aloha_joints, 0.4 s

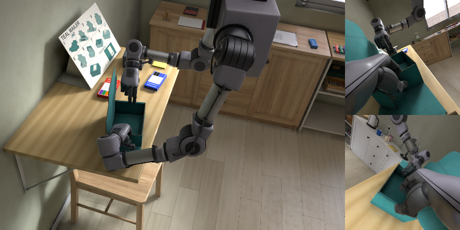R joints 5 8 91 -129 95 92, 386 -103 1085, 1 11 -99, -4 99 11, 37, tips 15 21 124, 23 73 125, 5 73 125, -11 40 66, -27 38 59. L joints 10 9 62 -114 94 81, 371 103 1021, -23 -36 -90, -2 93 -37, 0, tips 16 -43 123, 21 -56 125, 5 -54 126, -12 -43 55, -28 -40 49. Torso joints 739. Base. Camera 232 1193 2133, -2 -76 -66, -99 -6 10
[0.166, 0.154, 1.077, -1.990, 1.636, 1.418, 0.00, 0.016, -0.043, 0.123, 0.021, -0.056, 0.125, 0.005, -0.054, 0.126, -0.012, -0.043, 0.055, -0.028, -0.040, 0.049, 0.080, 0.137, 1.592, -2.246, 1.661, 1.610, 0.38, 0.015, 0.021, 0.124, 0.023, 0.073, 0.125, 0.005, 0.073, 0.125, -0.011, 0.040, 0.066, -0.027, 0.038, 0.059, 0.739, 0.000, 0.000, 0.000]

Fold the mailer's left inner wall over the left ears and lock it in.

[0.166, 0.154, 1.075, -1.991, 1.649, 1.433, 0.01, 0.016, -0.042, 0.122, 0.021, -0.057, 0.125, 0.005, -0.054, 0.126, -0.012, -0.043, 0.055, -0.028, -0.040, 0.050, 0.081, 0.007, 1.675, -2.450, 1.685, 1.637, 0.59, 0.015, 0.012, 0.124, 0.024, 0.083, 0.125, 0.005, 0.083, 0.125, -0.012, 0.040, 0.066, -0.027, 0.038, 0.059, 0.738, 0.000, 0.000, 0.000]
